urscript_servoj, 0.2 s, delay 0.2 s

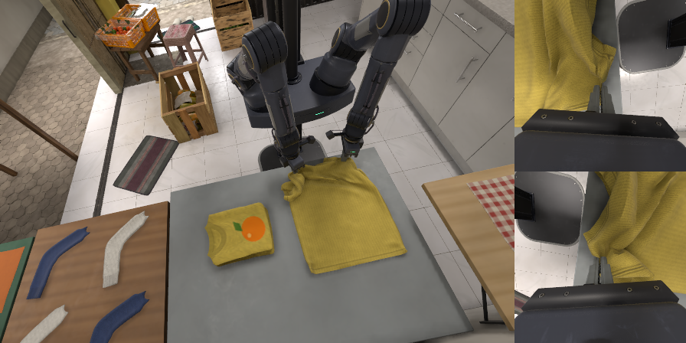R joints -25 55 -18 123 6 4 -97, 355 -100 33, 3 10 -99, 96 27 6, 2. L joints -20 54 -15 124 -31 4 -64, 356 111 33, 4 -10 -99, -96 26 -7, 2. Torso joints 572. Base. Camera 866 -241 911, -53 -1 -85, 20 97 -14
servoj([-0.4350, 0.9639, -0.3138, 2.1535, 0.1012, 0.0757, -1.7010]) # right
rq_move(250) # right
servoj([-0.3571, 0.9404, -0.2667, 2.1646, -0.5411, 0.0711, -1.1093]) # left
rq_move(250) # left
set_torso([0.572])
set_base([0.000, 0.000, 0.0000])

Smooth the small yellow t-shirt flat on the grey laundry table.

servoj([-0.5598, 1.0389, -0.4063, 2.1412, 0.1039, 0.1135, -1.6648]) # right
rq_move(254) # right
servoj([-0.4523, 1.0024, -0.3300, 2.1507, -0.5398, 0.1181, -1.0848]) # left
rq_move(255) # left
